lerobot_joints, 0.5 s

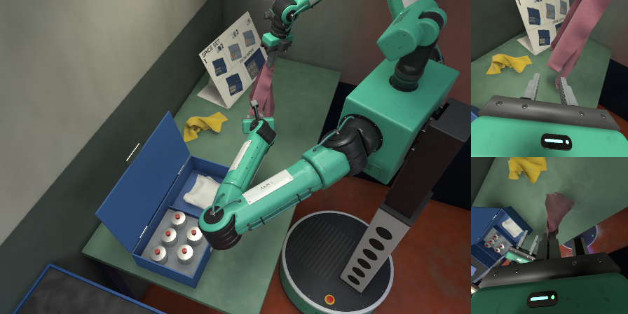R joints 140 13 -126 105 -43 54 76, 512 20 1268, 8 17 -98, -19 -96 -19, 2. L joints 56 69 -76 142 -152 39 49, 473 150 1110, 63 -59 -51, -69 -73 1, 38. Torso joints 761. Base. Camera -140 946 2135, 42 -46 -78, -75 -66 -1
{"right_j1.pos": 140.0, "right_j2.pos": 12.7, "right_j3.pos": -125.8, "right_j4.pos": 104.5, "right_j5.pos": -43.1, "right_j6.pos": 54.1, "right_j7.pos": 75.9, "right_grip.pos": 2, "left_j1.pos": 56.4, "left_j2.pos": 69.3, "left_j3.pos": -76.4, "left_j4.pos": 142.1, "left_j5.pos": -151.8, "left_j6.pos": 39.0, "left_j7.pos": 49.0, "left_grip.pos": 35, "t1.pos": 761.5, "forward.pos": 0.0, "left.pos": 0.0, "turn_left.pos": 0.0}

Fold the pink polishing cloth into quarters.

{"right_j1.pos": 140.0, "right_j2.pos": 12.7, "right_j3.pos": -125.8, "right_j4.pos": 104.5, "right_j5.pos": -43.1, "right_j6.pos": 54.1, "right_j7.pos": 76.0, "right_grip.pos": 0, "left_j1.pos": 56.4, "left_j2.pos": 69.3, "left_j3.pos": -76.4, "left_j4.pos": 142.1, "left_j5.pos": -151.8, "left_j6.pos": 39.0, "left_j7.pos": 49.0, "left_grip.pos": 35, "t1.pos": 761.5, "forward.pos": 0.0, "left.pos": 0.0, "turn_left.pos": 0.0}
